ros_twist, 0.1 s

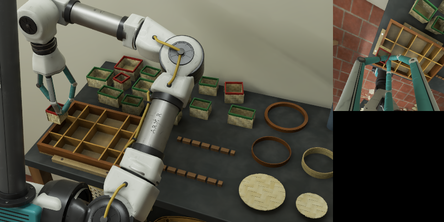R 454 85 106, 1 0 -100, -18 -98 0, 0, tips 0 -7 199, 5 3 199, -4 3 199. Base. Camera -355 -498 920, 71 24 -66, 29 -96 -4

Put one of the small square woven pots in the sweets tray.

twist: {linear: {x: -0.101, y: 0.001, z: -0.040}, angular: {x: 0.02, y: 0.00, z: 0.17}}
gripper: {position: 0.011}
thumb: {thumb_x: 0.000, thumb_y: 0.000, thumb_z: 0.000}
index: {index_x: 0.000, index_y: 0.000, index_z: 0.000}
middle: {middle_x: 0.000, middle_y: 0.000, middle_z: 0.000}
cmd_vel: {linear: {x: 0.000, y: 0.000}, angular: {z: 0.00}}
